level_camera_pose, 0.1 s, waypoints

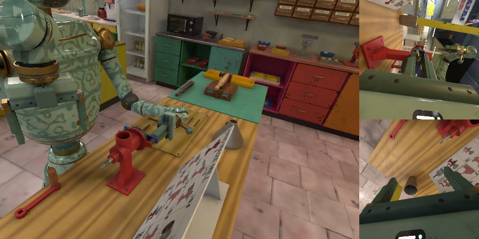R -251 282 379, 0 100 0, 82 0 57, 110. L -40 470 639, -42 -1 -91, -7 -100 4, 16. Base. Camera 622, 5 51 86, 99 -10 0
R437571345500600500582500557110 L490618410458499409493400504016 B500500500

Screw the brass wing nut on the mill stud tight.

R437570345 L490618410458499409477403511000 B501500500
